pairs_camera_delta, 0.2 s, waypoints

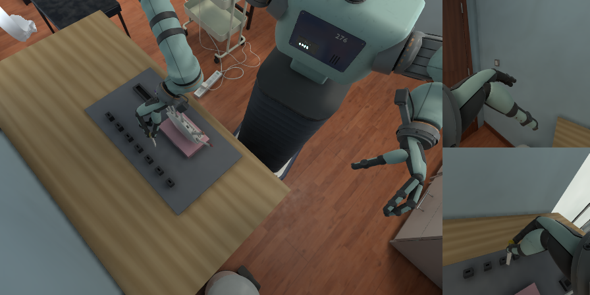R -198 -38 696, -9 79 60, -100 -5 -8, 0, tips 13 30 106, 14 44 106, 5 34 57. L 280 72 465, -80 52 30, -22 -72 66, 81, tips 13 10 103, 18 -89 104, 3 -89 105. Base. Camera 829, 8 -39 -92

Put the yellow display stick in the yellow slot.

R: position x=+12 y=-3 z=-2 rotation rx=-0.3 ry=+2.1 rz=+9.4 thumb thumb_x=+1 thumb_y=+8 thumb_z=-2 index index_x=+1 index_y=-5 index_z=-2 middle middle_x=+0 middle_y=+0 middle_z=+0 | L: position x=-1 y=+0 z=+1 | base forward=+0 left=+1 turn_left=+0.0
